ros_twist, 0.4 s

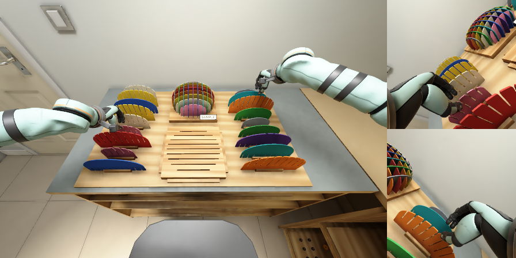R 640 -278 1006, 12 0 -99, 99 0 12, 16, tips 13 25 104, 18 54 105, 4 54 105. L 489 281 958, 12 0 -99, -99 0 -12, 16, tips 13 -25 104, 18 -54 106, 4 -54 105. Base. Head 0 45. Camera 136 0 1370, 62 0 -78, 0 -100 0

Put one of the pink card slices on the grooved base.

right_twist: {linear: {x: 0.000, y: 0.000, z: 0.000}, angular: {x: 0.00, y: 0.00, z: 0.00}}
right_gripper: {position: 0.017}
right_thumb: {thumb_x: 0.000, thumb_y: 0.000, thumb_z: 0.000}
right_index: {index_x: 0.000, index_y: 0.000, index_z: 0.000}
right_middle: {middle_x: 0.000, middle_y: 0.000, middle_z: 0.000}
left_twist: {linear: {x: 0.001, y: 0.001, z: -0.039}, angular: {x: 0.00, y: 0.00, z: 0.00}}
left_gripper: {position: 0.016}
left_thumb: {thumb_x: 0.000, thumb_y: 0.000, thumb_z: 0.000}
left_index: {index_x: 0.000, index_y: 0.000, index_z: 0.000}
left_middle: {middle_x: 0.000, middle_y: 0.000, middle_z: 0.000}
cmd_vel: {linear: {x: 0.000, y: 0.000}, angular: {z: 0.000}}
head: {pan: 0.00, tilt: 0.00}
